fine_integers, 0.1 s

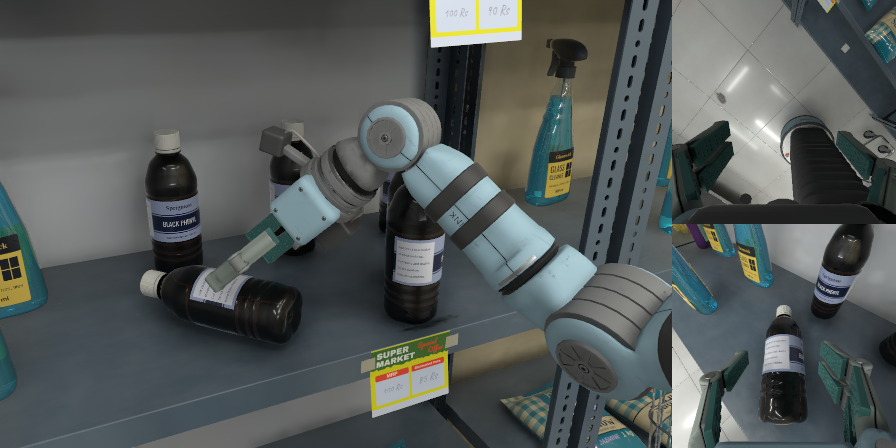R 606 -451 89, 73 -2 -68, -4 -100 -1, 87. L 552 212 5, 0 0 -100, 0 -100 0, 120. Camera 319 59 372, 31 -87 -38, -94 -34 1
60606,-45147,8884,28760,-601,12524,8683,55163,21170,494,-31402,8,-14,11997

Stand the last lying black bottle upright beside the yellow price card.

60931,-45263,6149,29624,-694,10289,8681,55203,21181,451,-31410,9,4,12000
